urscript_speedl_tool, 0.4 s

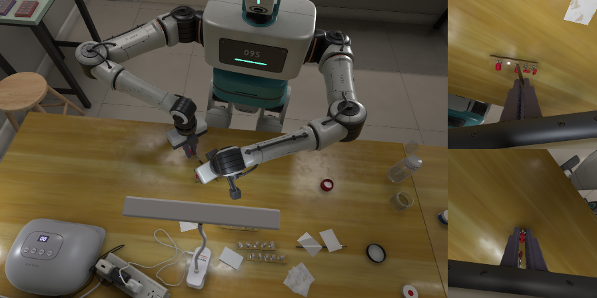R -100 878 478, 0 100 1, 83 0 56, 12. L -31 798 376, -24 90 35, -83 0 -56, 7. Base. Camera 890, 2 87 49, 100 -3 0

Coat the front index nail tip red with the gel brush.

speedl(in_tool([0.000, 0.000, 0.000, 0.00, 0.00, 0.00]), a=5) # right
rq_move(235) # right
speedl(in_tool([0.001, -0.001, -0.002, 0.00, -0.02, -0.01]), a=5) # left
rq_move(254) # left
set_base([0.000, 0.000, 0.000])
